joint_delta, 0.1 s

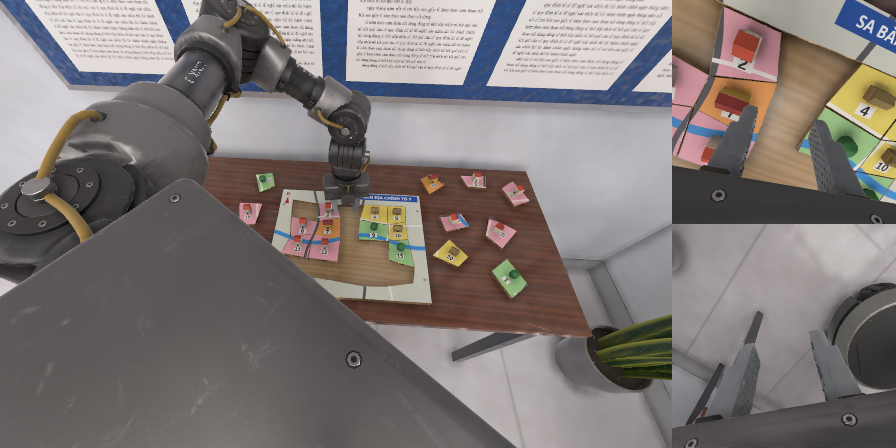R joints 96 70 -123 107 -63 -6 -142, 400 -498 882, 0 0 -100, -100 6 0, 44. L joints 89 41 -122 105 -58 -9 17, 468 318 844, 0 0 -100, 72 -69 0, 44. Torso joints 791. Base. Head 40 57. Camera 104 44 1474, 41 35 -84, 64 -77 0

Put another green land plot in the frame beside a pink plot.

R501501500500499501499500 L497590510491493505518500 T499 B500500500
